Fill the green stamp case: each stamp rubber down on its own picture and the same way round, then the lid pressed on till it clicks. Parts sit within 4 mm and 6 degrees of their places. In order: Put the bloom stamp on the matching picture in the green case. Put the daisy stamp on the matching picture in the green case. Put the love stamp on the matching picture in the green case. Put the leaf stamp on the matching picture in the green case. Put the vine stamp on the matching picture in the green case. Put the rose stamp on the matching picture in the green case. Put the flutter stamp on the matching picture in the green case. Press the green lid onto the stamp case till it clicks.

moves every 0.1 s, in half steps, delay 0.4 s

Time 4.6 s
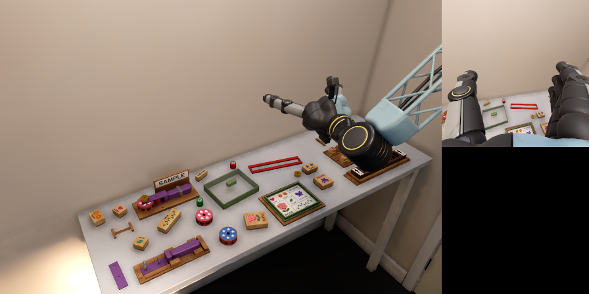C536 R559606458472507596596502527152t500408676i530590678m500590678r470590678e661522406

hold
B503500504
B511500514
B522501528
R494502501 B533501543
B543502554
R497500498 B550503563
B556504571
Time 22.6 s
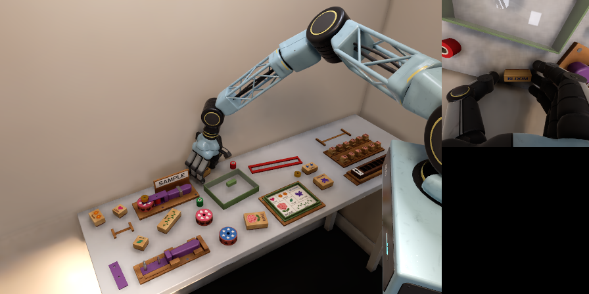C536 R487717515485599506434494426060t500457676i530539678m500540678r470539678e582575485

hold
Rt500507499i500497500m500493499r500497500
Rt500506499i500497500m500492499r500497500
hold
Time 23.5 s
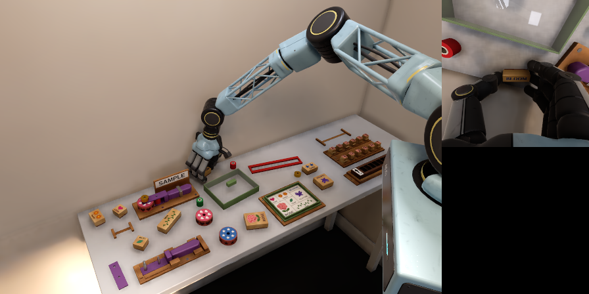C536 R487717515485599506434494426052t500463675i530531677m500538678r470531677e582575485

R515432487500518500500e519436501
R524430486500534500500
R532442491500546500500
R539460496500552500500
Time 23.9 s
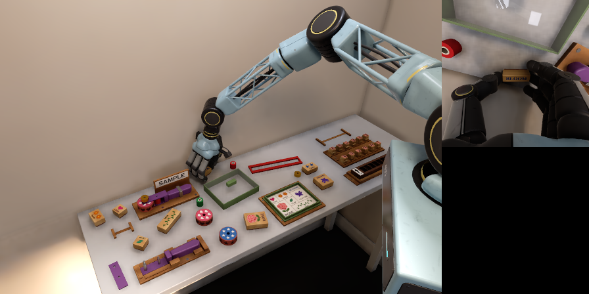C536 R488715514485599506433494426051t500463675i530530677m500538678r470530677e584570485

R548476495500554500500e498442489
R551484492500554500500e498450489
R550490487499554498500e493454488
R549494485499556498500e488458486
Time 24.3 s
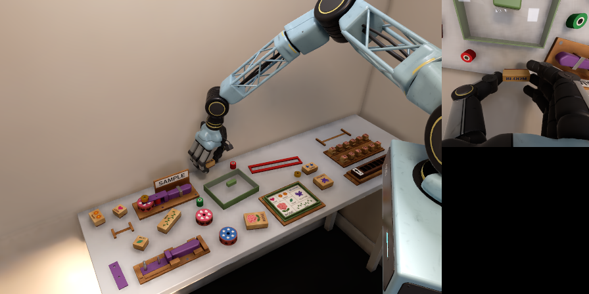C536 R494701512487599511415494448051t500463675i530530677m500538678r470530677e585554484

R549496485501556497500e485462486
R549498485501556497500e488466486
R548498486502554499500e489470488
R547500485500554500500e489472488
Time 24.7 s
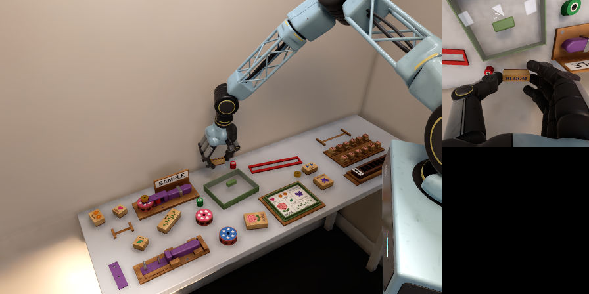C536 R504699510492599515401494484051t500463675i530530677m500538678r470530677e584544481

R547500485499556498500e490476490
R546498487499556498500e492480491
R546500487499556498500e493484492
R546500487501554497500e496484493
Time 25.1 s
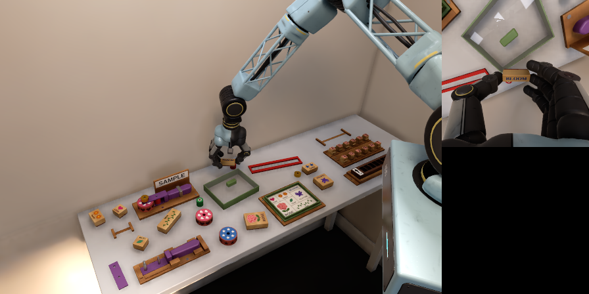C536 R513699508497598517402494517051t500463675i530530677m500538678r470530677e582538479

R545498486501554497500e499484494
R545500486499554498500e502488496
R544500488500556500500e502490496
R545500490500556500500e505490497
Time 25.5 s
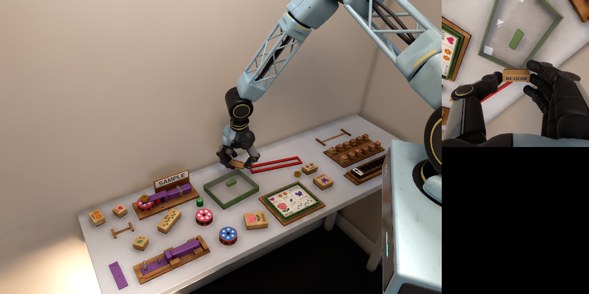C536 R523699505504599516416495554051t500463675i530530677m500538678r470530677e580534477

R544500488499554498500e508490498
R544498488499554498500e509492499
R546500487499554498500e512492500
R546500487499556498500e514492501
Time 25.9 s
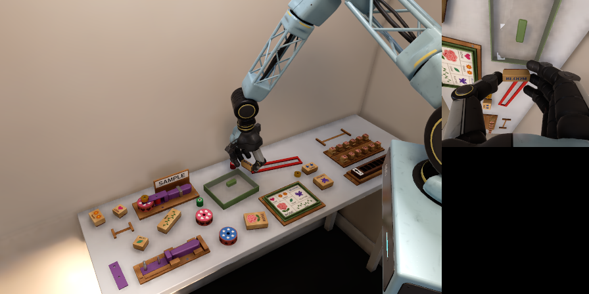C536 R532699503511599513442495582051t500463675i530530677m500538678r470530677e581532476

R548500486499556498500e517494502
R548500486499554498500e520492502
R550500487500554500500e523494503
R549500488500554500500e524492502
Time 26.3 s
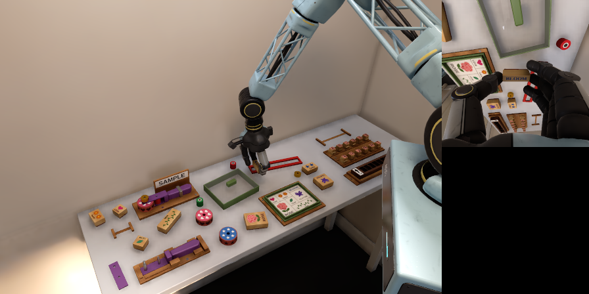C536 R541699500515599508477496597051t500463675i530530677m500538678r470530677e583530476

R549502488500554500500e525496504
R550506487499554498500e528498505
R552508486499556498500
R554510485497556499500
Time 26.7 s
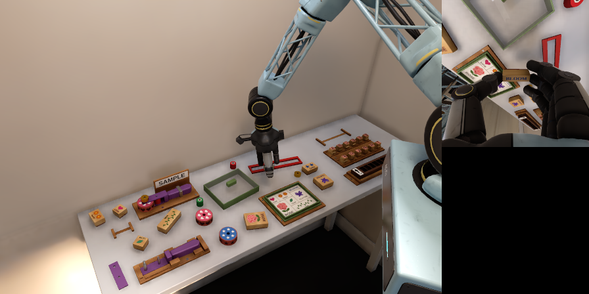C536 R551699498517598501516496599051t500463675i530530677m500538678r470530677e587528476

R554514485498554501500
R555522487500554500500
R548530486500550500500e528518512
R540536489500546500500
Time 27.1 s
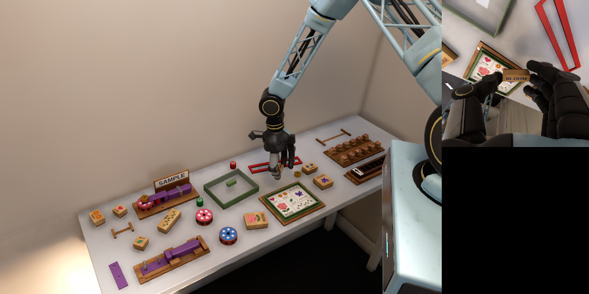C536 R561700495517598494552496585051t500463675i530530677m500538678r470530677e592528477

R527536491500538500500
R514530496500526500500
R503516498500514500500
hold
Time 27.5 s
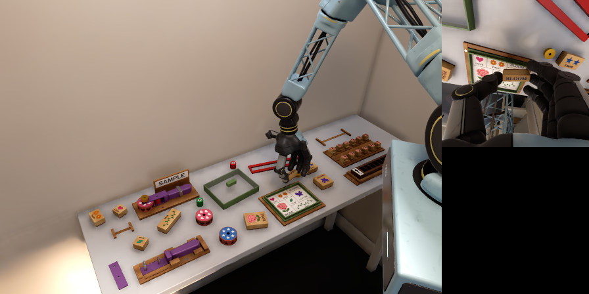C536 R571705492513598488579497561051t500463675i530530677m500538678r470530677e598531479

R500500500
hold
hold
hold
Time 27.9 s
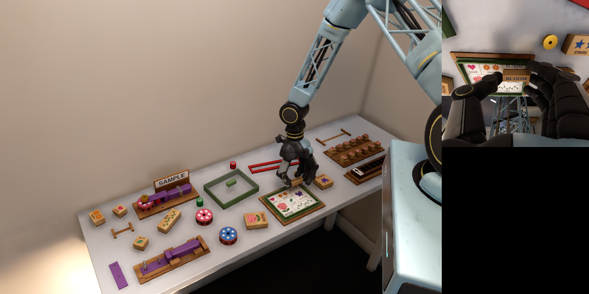C536 R574710491511598486588497547051t500463675i530530677m500538678r470530677e598534480

hold
R497500499
R495502499500502500500
R494502497
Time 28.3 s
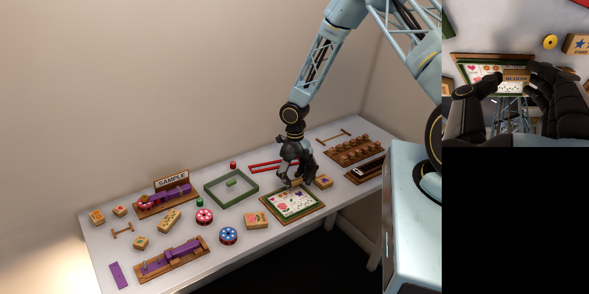C536 R574710492511598486588497547051t500463675i530530677m500538678r470530677e598534480

R494504497499502498500
R495504496
R496506498
R500506500
R500508500
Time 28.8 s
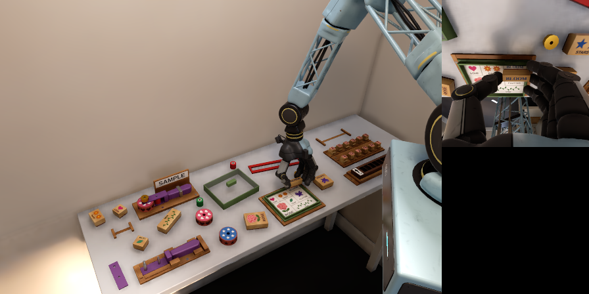C536 R573711491511598485589497546051t500463675i530530677m500538678r470530677e597534480

R500508500i500499500m500489498r500499500
R500506500
R501504502
R501506502
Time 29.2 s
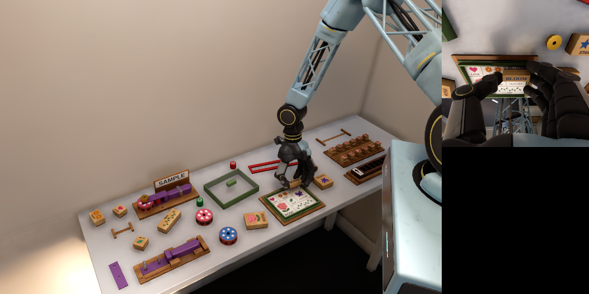C536 R572712491511598485589497546051t500463675i530530677m500538678r470530677e596536481

R501508502
R501508502
R500506500
R500506500
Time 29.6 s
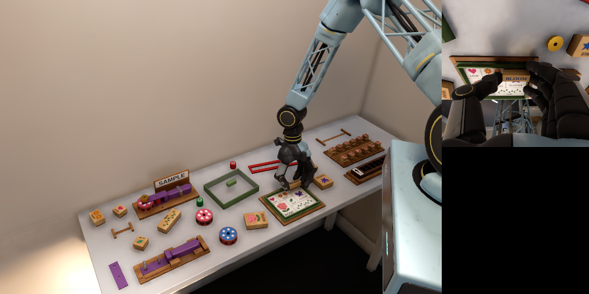C536 R572713491511598485589497546051t500463676i530529677m500538678r470529677e596537481

R500506500
R500500500m500491498 B500500500
hold
hold
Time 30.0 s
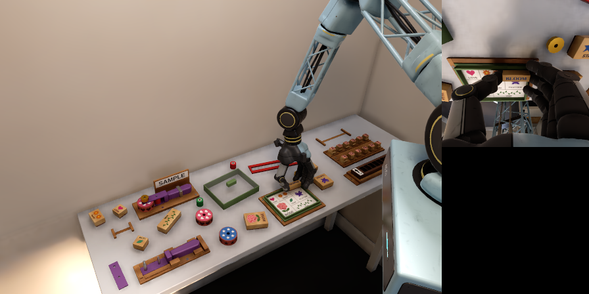C536 R572715491511598485589497546051t500463676i530529677m500538678r470529677e596538481

hold
hold
Rm500489498
Rm500490498
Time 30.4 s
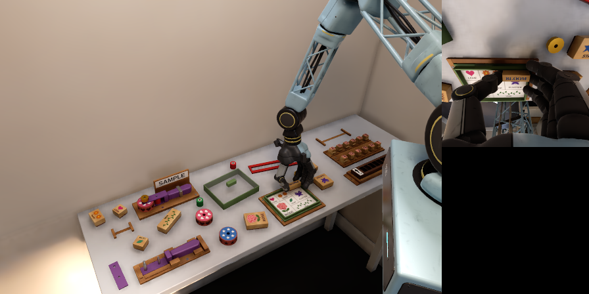C536 R572715491512598485589497546051t500463676i530529677m500538678r470529677e595538481

Rt500503500m500495499
Rt500499500m500501500
Ri500501500r500501500
Rt500499500m500501500
Rt500499500i500502500m500501500r500502500
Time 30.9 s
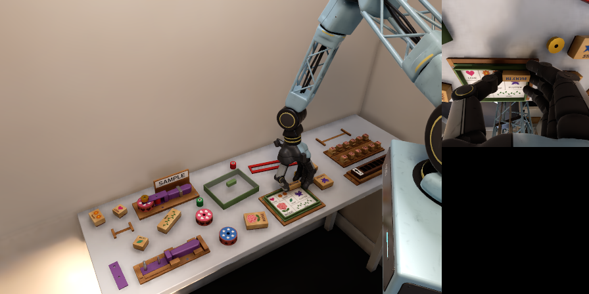C536 R572715491512598485589497546052t500463676i530529677m500538678r470529677e595538481

Rt500498500i500503500m500502500r500503500
Rt500494500i500507500m500505500r500507500
Rt500493500i500511501m500506500r500511501
Rt500495500m500504500
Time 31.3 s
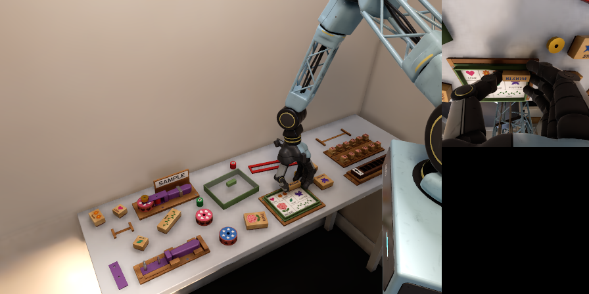C536 R572715491511598485589497546055t500461676i530530677m500539678r470530677e596538481

Rt500498500m500501500
Rm500499500
Rm500498500
R500484500i500501500r500501500
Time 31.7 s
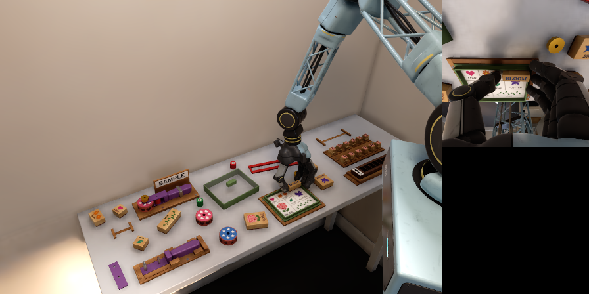C536 R572715491511598485589497546066t500456676i530541678m500545678r470541678e596538482

R500458500i500499500m500499500r500499500
R486430496505498501500t500504500i500496500m500497500r500496500
R465412492510494501500t500505500i500495500m500495500r500495500e475414461
R434418485513490502500t500505500i500495500m500495500r500495500e443416452
R410438480514488501500t500505500i500495500m500495500r500495500e413436449
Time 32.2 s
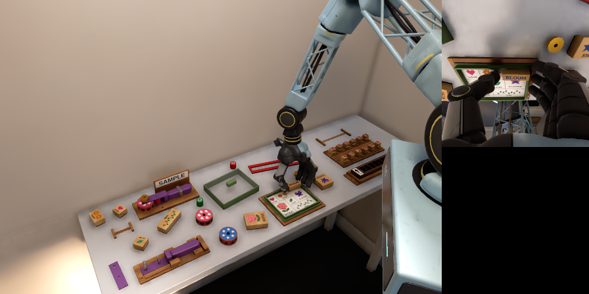C536 R572710492511598485589497546064t500456676i530541678m500543678r470541678e596535481

R396466476515488503500t500505500m500495500e399460452
R396484476515488503500t500503500i500498500m500498500r500498500e395478454
R402494478513488502500t500501500
R409498478513488502500t500501500m500499500
